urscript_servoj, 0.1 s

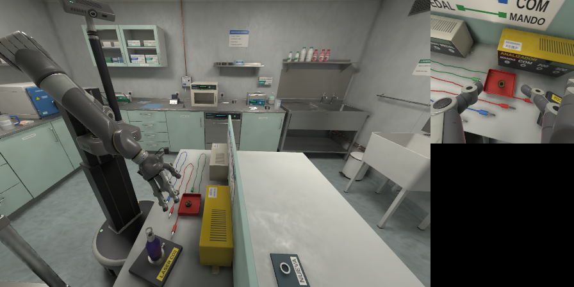R joints 61 38 49 122 29 13 -4, 628 -41 1041, 52 38 -77, 59 -81 0, 79, tips 0 -52 176, 30 125 157, 0 50 178, -30 122 159. Torso joints 856. Base. Camera 1028 -416 1506, -42 78 -46, 88 48 1
servoj([1.0617, 0.6607, 0.8623, 2.1234, 0.5026, 0.2257, -0.0635])
rq_move(122)
set_thumb([0.000, -0.052, 0.176])
set_index([0.030, 0.125, 0.157])
set_middle([0.000, 0.050, 0.178])
set_ring([-0.030, 0.122, 0.159])
set_torso([0.856])
set_base([0.000, 0.000, 0.0000])

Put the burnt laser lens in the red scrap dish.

halt
